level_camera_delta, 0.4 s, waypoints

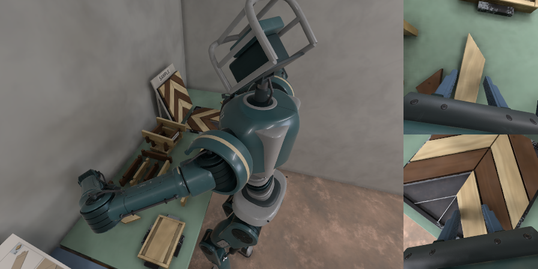R 140 801 1166, -48 86 -15, -46 -10 89, 47. L -374 807 447, 32 94 -13, -40 1 -92, 55. Base. Camera 837, -1 64 77, 100 2 0

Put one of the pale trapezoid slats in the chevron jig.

R500502500499500500492 L500505500500500500500 B500500500
